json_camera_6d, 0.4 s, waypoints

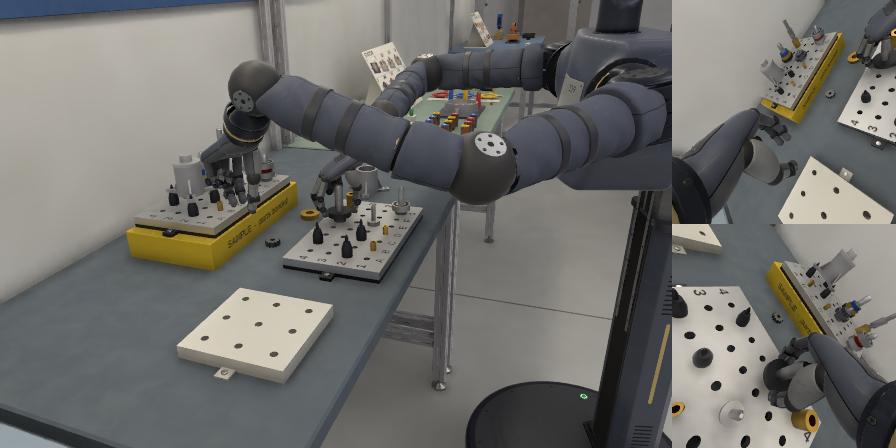R 7 -34 1207, 5 91 41, -99 10 -9, 49, tips 15 14 125, 24 78 125, 6 78 125, -10 43 56, -22 42 51. L -150 -38 884, 4 92 40, 61 29 -74, 31, tips 15 -23 124, 24 -69 125, 6 -70 125, -10 -40 66, -22 -39 59. Base. Camera 504, -4 -92 -40
{"right": {"position": [0.007, -0.034, 1.207], "rotation": [0.122, 0.401, -0.908, -0.991, 0.099, -0.090], "gripper": 0.049, "thumb": [0.015, 0.014, 0.125], "index": [0.024, 0.078, 0.125], "middle": [0.006, 0.078, 0.125], "ring": [-0.010, 0.043, 0.056], "little": [-0.022, 0.042, 0.051]}, "left": {"position": [-0.150, -0.038, 0.884], "rotation": [0.795, -0.273, 0.542, 0.605, 0.294, -0.740], "gripper": 0.031, "thumb": [0.015, -0.023, 0.124], "index": [0.024, -0.069, 0.125], "middle": [0.006, -0.070, 0.125], "ring": [-0.010, -0.040, 0.066], "little": [-0.022, -0.039, 0.059]}, "base": [0.000, 0.000, 0.000]}

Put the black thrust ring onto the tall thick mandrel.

{"right": {"position": [0.008, -0.031, 1.209], "rotation": [0.125, 0.397, -0.909, -0.991, 0.089, -0.097], "gripper": 0.058, "thumb": [0.015, 0.010, 0.125], "index": [0.024, 0.083, 0.125], "middle": [0.006, 0.083, 0.125], "ring": [-0.010, 0.044, 0.055], "little": [-0.021, 0.041, 0.052]}, "left": {"position": [-0.149, -0.038, 0.884], "rotation": [0.795, -0.272, 0.542, 0.605, 0.294, -0.740], "gripper": 0.032, "thumb": [0.015, -0.023, 0.124], "index": [0.024, -0.070, 0.125], "middle": [0.006, -0.070, 0.125], "ring": [-0.010, -0.040, 0.065], "little": [-0.022, -0.039, 0.060]}, "base": [0.000, 0.000, 0.000]}
